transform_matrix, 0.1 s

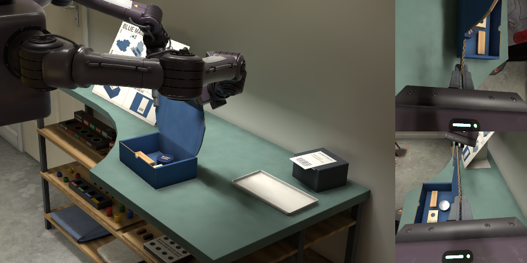R 583 -77 229, 8 82 -57, 99 0 13, 2. L 577 148 148, -21 -43 -88, -98 4 21, 2. Base. Camera -408 -1536 901, 51 76 -40, 83 -55 3
right matrix: -0.107 0.991 0.077 0.583 0.574 -0.002 0.819 -0.077 0.812 0.132 -0.569 0.229; gripper: 0.002
left matrix: 0.061 -0.976 -0.208 0.577 -0.904 0.035 -0.427 0.148 0.424 0.214 -0.880 0.148; gripper: 0.002
base: 0.000 0.000 0.000

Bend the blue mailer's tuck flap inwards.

right matrix: -0.406 0.865 0.295 0.571 0.569 -0.013 0.822 -0.076 0.715 0.502 -0.487 0.222; gripper: 0.000
left matrix: 0.064 -0.976 -0.210 0.577 -0.900 0.035 -0.435 0.146 0.431 0.217 -0.876 0.148; gripper: 0.000
base: 0.000 0.000 0.001
